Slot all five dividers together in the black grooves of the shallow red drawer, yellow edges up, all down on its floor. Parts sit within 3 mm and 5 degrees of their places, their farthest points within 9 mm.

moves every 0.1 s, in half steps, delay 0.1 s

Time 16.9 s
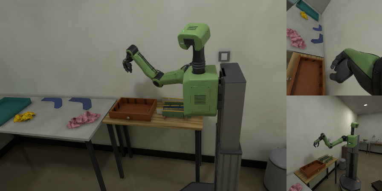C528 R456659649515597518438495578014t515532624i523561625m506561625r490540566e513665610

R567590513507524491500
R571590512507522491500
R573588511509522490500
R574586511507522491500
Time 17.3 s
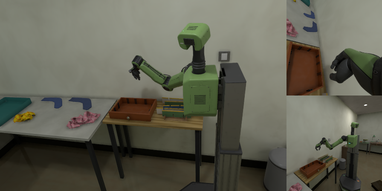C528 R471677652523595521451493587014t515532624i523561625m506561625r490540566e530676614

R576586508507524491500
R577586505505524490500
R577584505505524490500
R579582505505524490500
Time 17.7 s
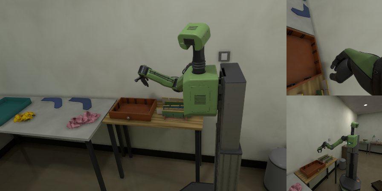C528 R487695654533592520466492594014t515532624i523561625m506561625r490540566e547681616

R580580502505522492500
R583580499505524492500
R582578497505524492500
R586576496505524490500
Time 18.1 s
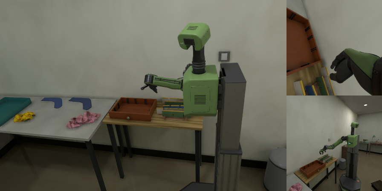C528 R504711654541589518481489598014t515532624i523561625m506561625r490540566e562683616

R585574494505524490500
R588572490505524492500
R589570488505524492500
R588562489505522492500
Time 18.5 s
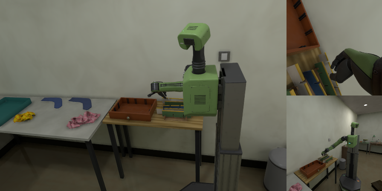C528 R522726653549586513497486599014t515532624i523561625m506561625r490540566e573683614

R583554488505522492500
R570542489505518492500
R554532490504514494500
R530518495
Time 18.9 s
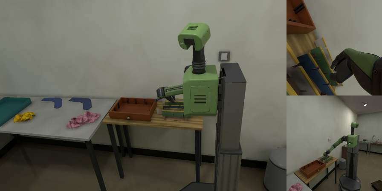C528 R538735650555583510509482598014t515532624i523561625m506561625r490540566e581683612

R510506498
hold
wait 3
R499498498
hold
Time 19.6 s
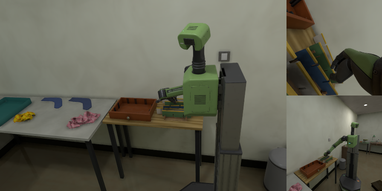C528 R539736650556583509510482598014t515532624i523561625m506561625r490540566e582683612

hold
hold
R507520495495502498500
R512540491490504495500
R512550491489504500500
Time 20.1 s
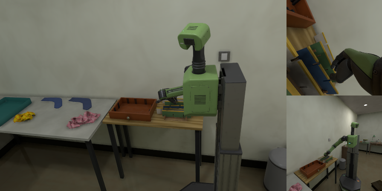C528 R540739649557582506511485598014t515532624i523561625m506561625r490540566e581685610

R505548496494502507500
R504540499497500510500
R502532499499500509500
R502518499
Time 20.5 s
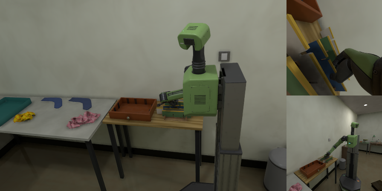C528 R541748649553585503513489599014t515532624i523561625m506561625r490540566e582688607

hold
hold
hold
Rt500504500i500496500m500496500
hold
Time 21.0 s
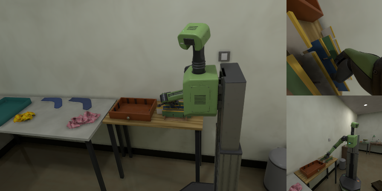C528 R541749649552585503513489599013t515533624i523560625m506561625r490540566e582688607

Ri500496500m500496500
Rt500503500i500496500m500496500
Rt500503500i500496500m500496500
Ri500495500m500496500
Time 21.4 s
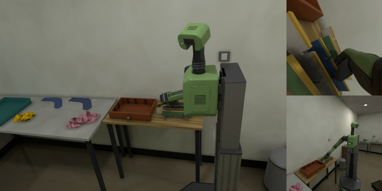C528 R541749649552585503513489599004t515537624i524555625m506555625r490540566e582688607

Rt500499500i500495500m500495500
Rt501506498i499497499m500498499r500500499
R500502500t502514495i498495497m500495497r500500497
Rt503522492i498493496m500494495
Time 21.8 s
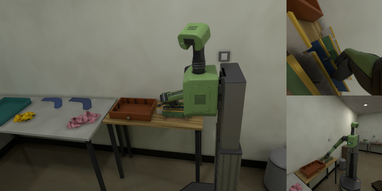C528 R541749649552585503513489599001t515537624i523553625m506554625r490540565e582688607

Rt502519492r500500497
Rt502518493i498491497m499492496r500500497
Ri498491496
Ri498490496m499491496r500500497
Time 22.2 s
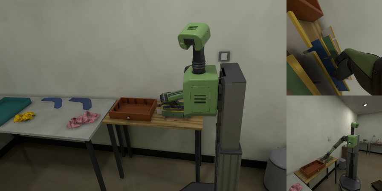C528 R541749649552585503513489599000t515539623i523554625m506554625r490540561e582688607

Rr500501497
hold
hold
Rr500498502
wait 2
Rr500498502
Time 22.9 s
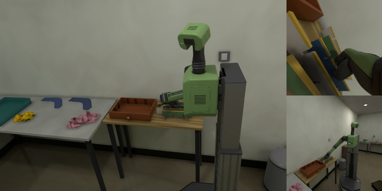C528 R541749649552585503513489599000t515539623i524553625m507554625r490538561e582688607

hold
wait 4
R499478498503500497500
R496454500507498495500
R479436501505492496500
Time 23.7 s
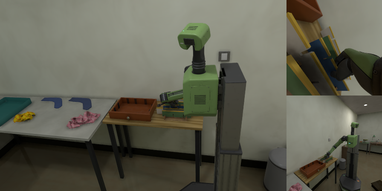C528 R541745649554584505512487598000t515539623i524553625m507554625r490537562e582686608

R462436501501484497500
R439446503496474501500
R425462505491468504500
R417472506489464506500
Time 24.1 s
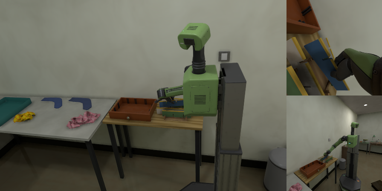C528 R530734649552585512496489599000t515539623i524553625m507554625r490537562e579684612

R416474504489464506500
R415474502491464505500
R413474503491464505500
R413474501494462507500
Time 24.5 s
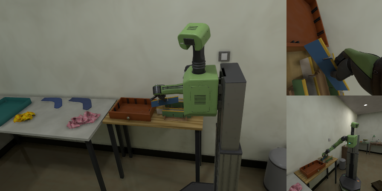C528 R512729650545587518471495596000t515539623i524553625m507554625r490537562e572686612

R410476499494462507500
R408476498496462506500
R405478497495462504500
R402478494496462506500
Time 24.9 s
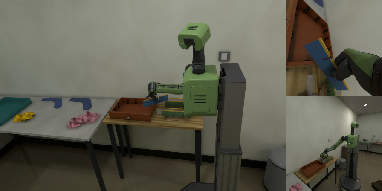C528 R493724650536590526447497584000t515539623i524553625m507554625r490537562e562689610

R400480490498462505500
R398480489498462505500
R397480487500462504500
R396480484501462504500
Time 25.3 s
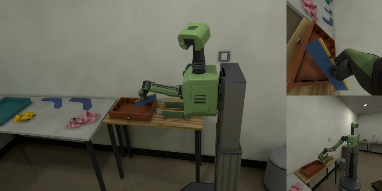C528 R472720648526591532426497567000t515539623i524553625m507554625r490537562e549692605

R395480482501462504500
R395482482503464503500
R394482480503466503500
R392484481505466502500
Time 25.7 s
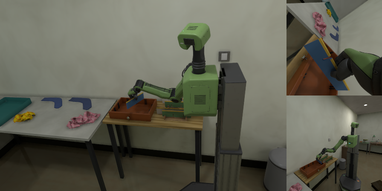C528 R450716645515591539411495546000t515539623i524553625m507554625r490537562e533693599

R392484481506466504500
R394486480508468504500
R395484477507470502500
R396484473507470502500
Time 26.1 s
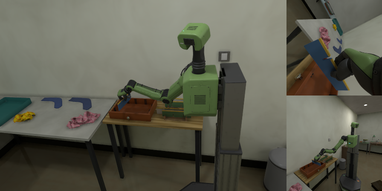C528 R428713641504589545403492524000t515539623i524553625m507554625r490537562e516688592

R397484470510470503500
R403486468510472503500
R412484469510474503500
R429486471507480502500
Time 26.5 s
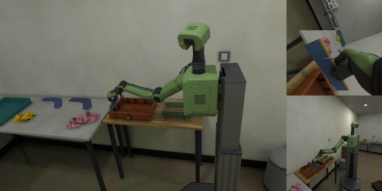C528 R407710635493586550401490504000t515539623i524553625m507554625r490537562e502679586

R448488475507484502500
R470492483
hold
hold
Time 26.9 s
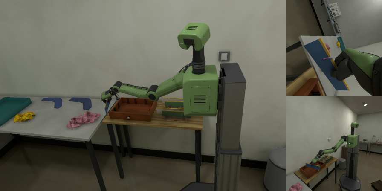C528 R400708632489585552401489496000t515539623i524553625m507554625r490537562e497674584

hold
hold
R499500498500500500500
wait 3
B500500496
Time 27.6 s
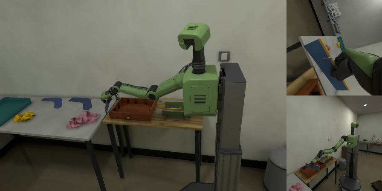C528 R400708632489585552401489496000t515539623i524553625m507554625r490537562e497674584

B500500482
R503500501 B500500463
B500500446
R505500502 B500500436
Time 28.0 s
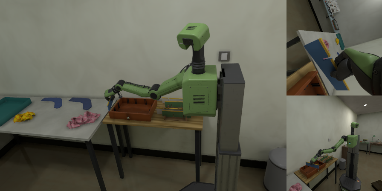C528 R412708646494585553401489505000t515539623i524553625m507554625r490537562e505674590

R503498501 B500500435
B500500441
B500500455
B500500473
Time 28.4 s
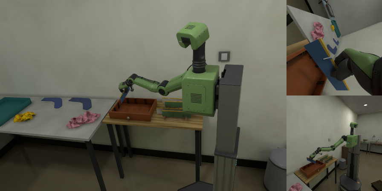C528 R438708671503585553403489522000t515539623i524553625m507554625r490537562e520674600

R497500497
R496500495
hold
R500498500
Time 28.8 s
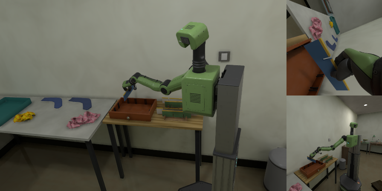C528 R440708672503585553403489523000t515539623i524553625m507554625r490537562e521674600

hold
hold
hold
hold
R500506500e500508500
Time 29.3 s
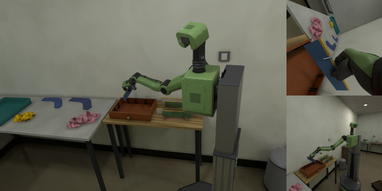C528 R440708672503585553403489523000t515539623i524553625m507554625r490537562e521674600

R500522500e500522500
R500538500e500538500
R500550500e500546500
R499556498e500548500
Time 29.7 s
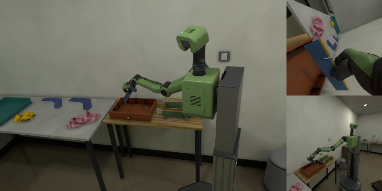C528 R440715672503585553403489523000t515539623i524553625m507554625r490537562e521681600

R499552498e499546498
R499546498e500544500
R500542500e500544500
R500544500e500544500
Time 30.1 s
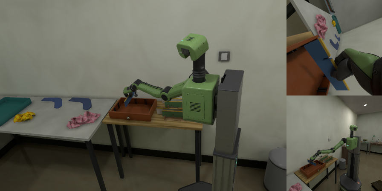C528 R440725672503585553403489523000t515539623i524553625m507554625r490537562e521690600

R500540500e500544500
R500528500e500540500
hold
hold
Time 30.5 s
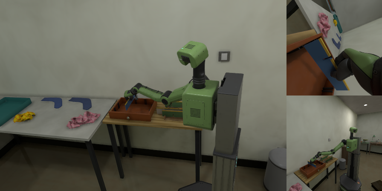C528 R440732672503585553403489523000t515539623i524553625m507554625r490537562e521698600

hold
hold
hold
R501502497499502503500
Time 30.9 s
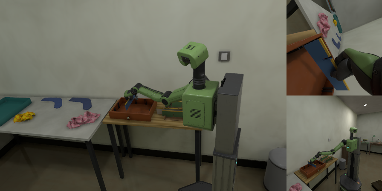C528 R440731672503585553403489523000t515539623i524553625m507554625r490537562e521697600

R501504497500502504500
R504506499500502506500
R502506499500502506500
R502510499
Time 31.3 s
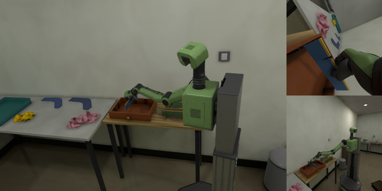C528 R441733672501585553404486525000t515539623i524553625m507554625r490537562e523699600

R500514500
R502518499
R500516500
R499516498
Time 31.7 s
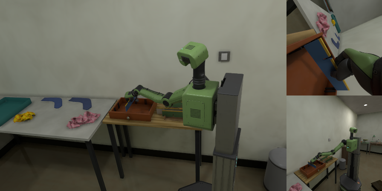C528 R441736672501585553404485525000t515539623i524553625m507554625r490537562e523700600

R499514498
hold
hold
hold
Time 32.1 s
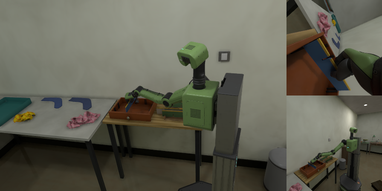C528 R441737672500585553404485525000t515539623i524553625m507554625r490537562e523700599

R499504496497500499500
R495506493495500498500
R495508493
R497510497
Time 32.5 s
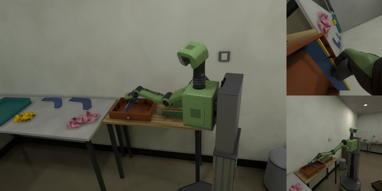C528 R441738672502586551404487526000t515539623i524553625m507554625r490537562e522699599

R501510508502500499500
R505508519504500499500
R506510517
R503514507500500500500
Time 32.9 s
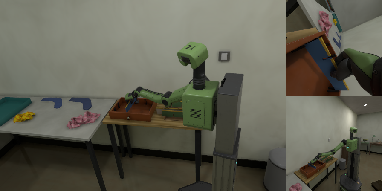C528 R441739673502585552404487525000t516539623i524553625m507554625r490537562e522698600

R500516494496500501500
R494512483494500502500
R497514486
R498512494
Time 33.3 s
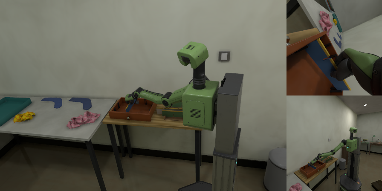C528 R441742672501586551404486526000t514539623i524553625m507554625r490537562e522700599

R503510507502500499500
R505508519504500499500
R504508516
R503510507
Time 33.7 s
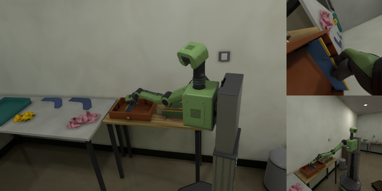C528 R441743673502586552404486525000t516539624i524553625m507554625r490537562e521698600

R498510494498500501500
R494510485496500501500
hold
R498504494
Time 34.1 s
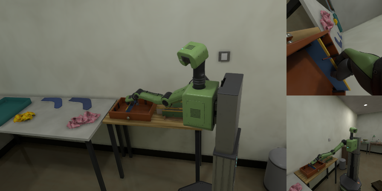C528 R441745672501586551404486526000t515539623i524553625m507554625r490537562e522699599

R500506500
R501508504
hold
hold
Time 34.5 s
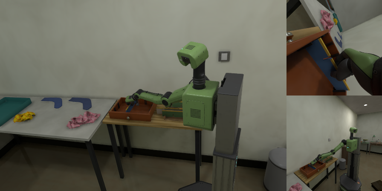C528 R441746672501586551404486526000t515539623i524553625m507554625r490537562e521698599

R501502502500500500500
hold
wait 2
R500510500e500512500
R500524500e500526500
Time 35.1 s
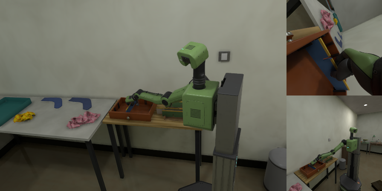C528 R441746672501586551404486526000t515539623i524553625m507554625r490537562e521699600

R500534500e500534500
R500532500e500530500
R500518500
R500508500
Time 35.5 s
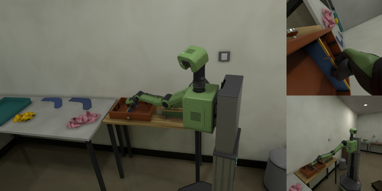C528 R441751672501586551404486526000t515539623i524553625m507554625r490537562e521704599

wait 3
R500506500t501509497i499495498m499496498r500499501
R500504500t499500500i500499500m500499500r500500499
Rt500498500i500502500m500501500r500501500
Rt500497500i500503500m500503500r500501500
